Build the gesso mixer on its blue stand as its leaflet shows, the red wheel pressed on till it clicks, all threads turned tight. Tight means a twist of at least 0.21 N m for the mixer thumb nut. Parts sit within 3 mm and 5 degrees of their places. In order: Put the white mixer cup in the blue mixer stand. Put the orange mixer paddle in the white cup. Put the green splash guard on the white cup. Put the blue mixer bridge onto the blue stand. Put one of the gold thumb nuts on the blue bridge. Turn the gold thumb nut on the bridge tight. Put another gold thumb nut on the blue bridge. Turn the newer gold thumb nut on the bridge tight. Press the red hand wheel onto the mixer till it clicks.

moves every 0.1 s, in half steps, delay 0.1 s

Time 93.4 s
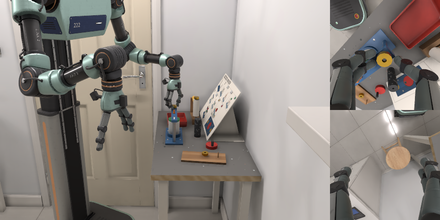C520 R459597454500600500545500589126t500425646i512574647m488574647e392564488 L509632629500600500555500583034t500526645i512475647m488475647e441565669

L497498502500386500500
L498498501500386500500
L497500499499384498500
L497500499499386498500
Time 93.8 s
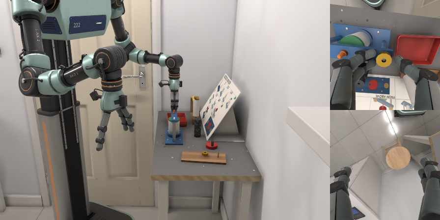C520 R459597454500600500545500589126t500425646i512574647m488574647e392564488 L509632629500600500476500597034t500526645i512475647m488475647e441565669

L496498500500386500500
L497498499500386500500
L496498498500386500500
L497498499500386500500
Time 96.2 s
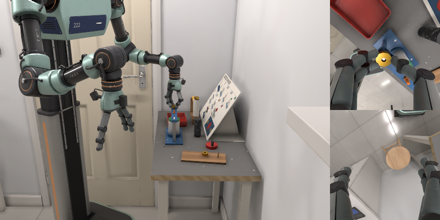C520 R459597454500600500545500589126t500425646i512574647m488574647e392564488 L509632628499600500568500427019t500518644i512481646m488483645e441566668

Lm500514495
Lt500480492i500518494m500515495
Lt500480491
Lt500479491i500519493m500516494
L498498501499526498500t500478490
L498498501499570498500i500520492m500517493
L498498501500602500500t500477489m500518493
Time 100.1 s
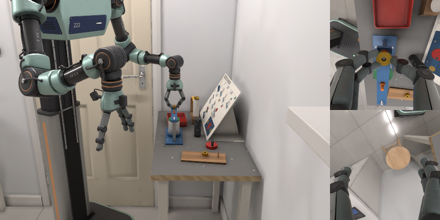C520 R459597454500600500545500589126t500425646i512574647m488574647e392564487 L510632628500600500600500493017t500518644i512481646m488486645e441566668

hold
hold
L499498505502516499500
L498498504502528499500
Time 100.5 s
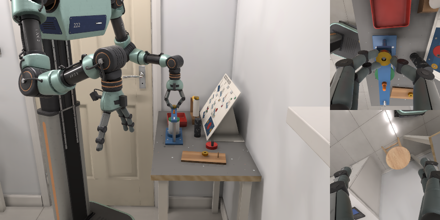C520 R459597454500600500545500589126t500425646i512574647m488574647e392564488 L510632628500600500599500488017t500518644i512481646m488486645e441566668

L499498505500524500500
L499498505
hold
hold
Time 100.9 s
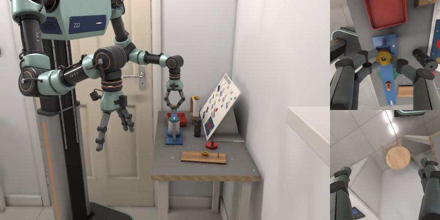C520 R459597454500600500545500589126t500425646i512574647m488574647e392564488 L509632627500600500598500478017t500518644i512480646m488487645e441566668

Lt500486494i500514495m500508497
Lt500499500i500501500m500500501
Lt500501500i500499500m500498500
Lt500503500i500498500m500497500
Lt500503500i500497500m500496500
Lt500503500i500497500m500497500
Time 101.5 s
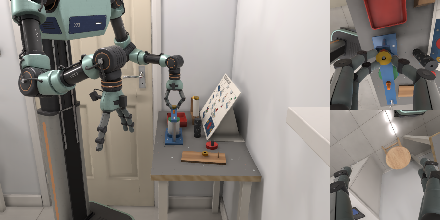C520 R459597454500600500545500589126t500425646i512574647m488574647e392564488 L509632628500600500597500478023t500521645i512478647m488484646e441566668

Li500498500m500497500
Lt500501500
Lm500499499
hold
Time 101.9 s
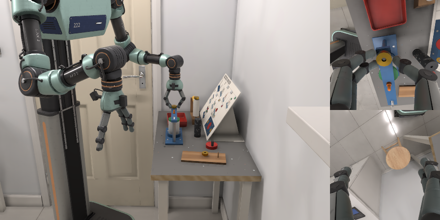C520 R459597454500600500545500589126t500425646i512574647m488574647e392564488 L509632628500600500597500478028t500523645i512475647m488480646e441566668

L498498501500480500500
L498498501500444500500
L498498501500420500500m500502500
L498498504500412500500
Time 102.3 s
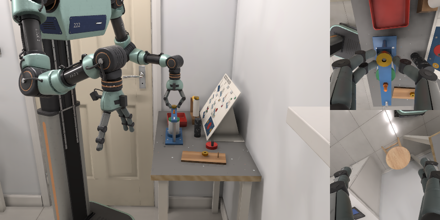C520 R459597454500600500545500589126t500425646i512574647m488574647e392564488 L510632628500600500599500512028t500523645i512475647m488480645e441566668

L498498504500410500500t500501500m500497501
L497498502500408500500t500502500m500496501
L498498501500410500500t500500501i500502500m500499501
L498498501500410500500t500494499i500506499m500505500
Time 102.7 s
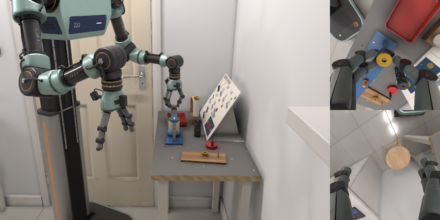C520 R459597454500600500545500589126t500425646i512574647m488574647e392564488 L509632629499600500576501564030t500524645i512475647m488478646e441565669

L498498501502430499500t500486496i500511497m500511497
L497498502502466499500t500497500i500503500m500502500
L497498502500490500500t500504501i500498501m500496501
Lt500505501i500496501m500495501
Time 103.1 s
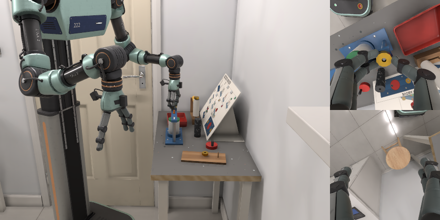C520 R459597454500600500545500589126t500425646i512574647m488574647e392564488 L509632629500600500545500589023t500520645i512480646m488481646e441565669

Lt500491497i500507498m500507498
Lt500477491i500517494m500518494
Lt500469485i500524490m500525490
L499498498t500474487i500520492m500521491
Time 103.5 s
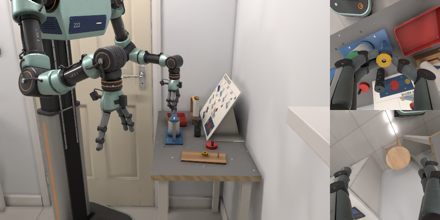C520 R459597454500600500545500589126t500425646i512574647m488574647e392564488 L509632629500600500545500589019t500518644i512482645m488482646e441565669

Lt500480491i500516494m500517494
Lt500481492i500515495m500516495
hold
Lt500479491i500516495m500517494
Lt500476489i500519493m500520492
L499498498500516500500t500472485i500522491m500523490
L499498498500542500500
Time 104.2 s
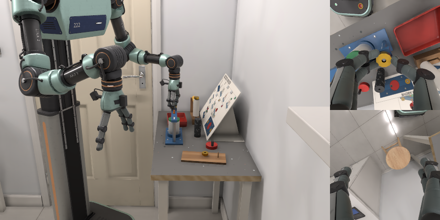C520 R459597454500600500545500589126t500425646i512574647m488574647e392564488 L509632629500600500546500589019t500519644i512482646m488482646e441565669

L499498498500560500500
L498498501500568500500m500520491
L497498502500554500500
L497498502500528500500
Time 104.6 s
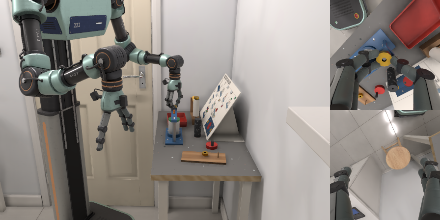C520 R459597454500600500545500589126t500425646i512574647m488574647e392564488 L510632628500600500579500562017t500518644i512481646m488485645e441566669

Lt500473486i500524489m500517492
hold
hold
L495498503500516500500
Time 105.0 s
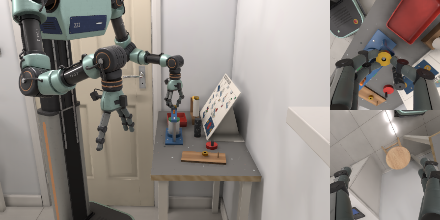C520 R459597454500600500545500589126t500425646i512574647m488574647e392564487 L510632628500600500583500556017t500518644i512481646m488486645e442566669

L495498503500528500500
L495498503500522500500
L493498504502510499500
Li500526489m500515494
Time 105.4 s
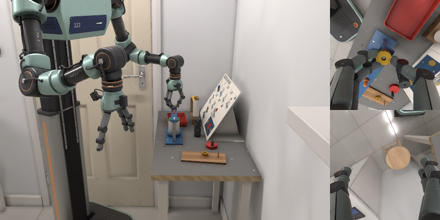C520 R459597454500600500545500589126t500425646i512574647m488574647e392564487 L510632628500600500589500545016t500517644i512480646m488488644e441566668

hold
Lt500479491i500520493m500510496
Lt500493497i500507498m500503498
Lt500501500i500499500m500499500
L493498508t500502500i500498500m500498500
Lt500503500i500497500m500497500
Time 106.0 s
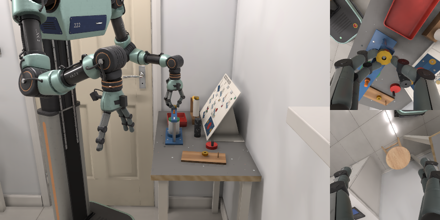C520 R459597454500600500545500589126t500425646i512574647m488574647e391564488 L510632628500600500589500545020t500520644i512478646m488486645e441566668

Lt500503500i500496500m500496500
Lt500506500i500495500m500489500
Lt500507501i500498500m500487501
Lt500504501i500499500m500488501
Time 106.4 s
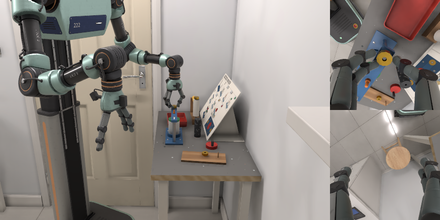C520 R459597454500600500545500589126t500425646i512574647m488574647e392564488 L509632629500600500589500545033t500526644i512474646m488477645e441566669

Lm500495501
Lm500500501
hold
Lm500502500
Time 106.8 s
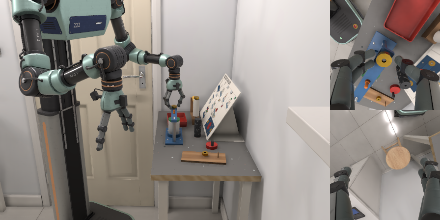C520 R459597454500600500545500589126t500425646i512574647m488574647e392564488 L509632629500600500589500545037t500527645i512474646m488473647e441566669

hold
hold
L499466498500492500500
L503434489500480500500t500503500i500497500m500497500
L517430462500460500500
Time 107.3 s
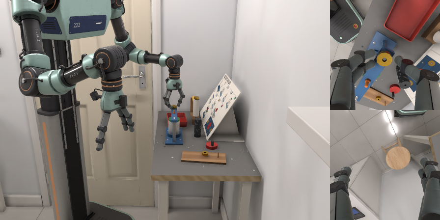C520 R459597454500600500545500589126t500425646i512574647m488574647e392564488 L510628628500600500587500549036t500527645i512474646m488474647e443564671

L530446432500442500500
L538476411500432500500
L537504404500432500500
L534530404500432500500
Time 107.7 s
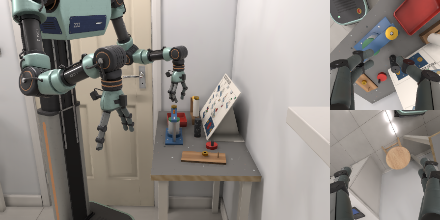C520 R459597454500600500545500589126t500425646i512574647m488574647e392564488 L516620614500600500560500580042t500530645i512471647m488471647e449571650

L531546410500430500500
L526558418500430500500
L520564423499432498500
L512562433499438498500
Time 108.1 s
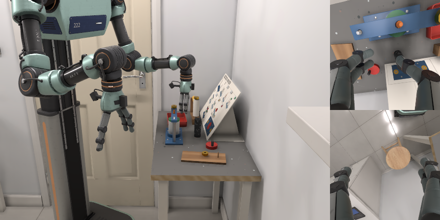C520 R459597454500600500545500589126t500425646i512574647m488574647e392564488 L523630594499600500512500599042t500530645i512471647m488471647e453572628

L504556444499448498500
L501534467499468498500
L499510491499488498500
hold
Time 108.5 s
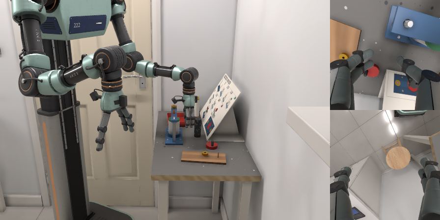C520 R459597453500600500545500589126t500425646i512574647m488574647e391564488 L525640584499600500482500598042t500530645i512471647m488471647e455571621

L498498504
hold
hold
B503502495
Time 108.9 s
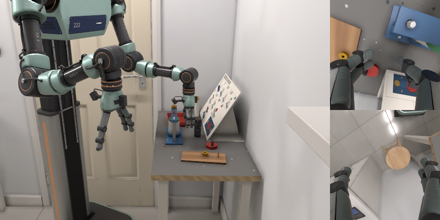C520 R459597454500600500545500589126t500425646i512574647m488574647e391564487 L525640585500600500481500598042t500530645i512471647m488471647e454571621

B510506481
B520512463
B528516448
B531518443
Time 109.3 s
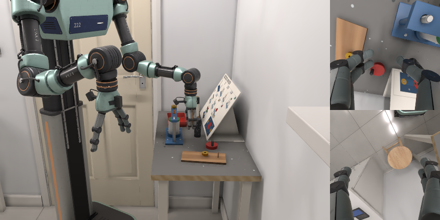C520 R454597449500600500552500585126t500425646i512574647m488574647e391564488 L530639575500600500489500599042t500530645i512471647m488471647e466571615

B529517446
B521513460
B511506479
hold
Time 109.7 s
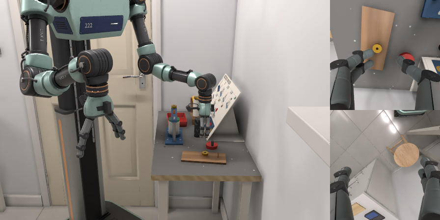C520 R450597441499600500564500577126t500425646i512574647m488574647e389564489 L542641555499600500503500600042t500530645i512471647m488471647e479571606

hold
hold
hold
hold
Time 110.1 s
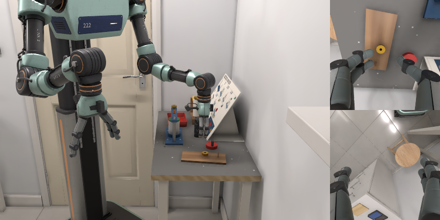C520 R446596442500600500564500577126t500425646i512574647m488574647e389564489 L539639556500600500503500600042t500530645i512471647m488471647e479571606

hold
hold
hold
hold
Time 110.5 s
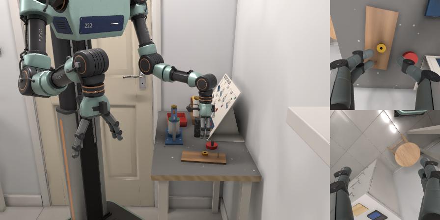C520 R448597441500600500563500577126t500425646i512574647m488574647e389564489 L541640555499600500503500600042t500530645i512471647m488471647e479571606

hold
L504524496500480500500
L510550491500460500500
L510562488500452500500
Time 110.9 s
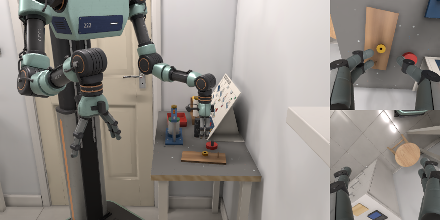C520 R448597442500600500564500577126t500425646i512574647m488574647e389564489 L541645554499600500489500599042t500530645i512471647m488471647e481570604

L509556489499454499500
L503532494499470499500
L500510500
hold
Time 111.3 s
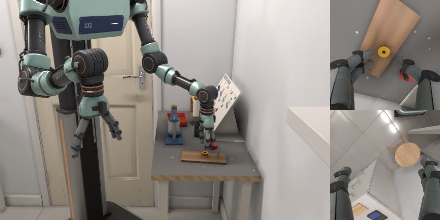C520 R448597441500600500563500577126t500425646i512574647m488574647e389564489 L543653553500600500467500594042t500530645i512471647m488471647e484568601

hold
hold
hold
hold
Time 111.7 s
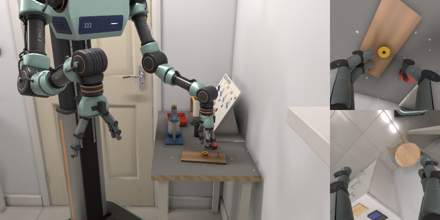C520 R448597441500600500563500577126t500425646i512574647m488574647e389564489 L543653553500600500467500594042t500530645i512471647m488471647e484568601

hold
L500498503
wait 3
L500524500
L500548500501500499500t500496500i500504500m500504500
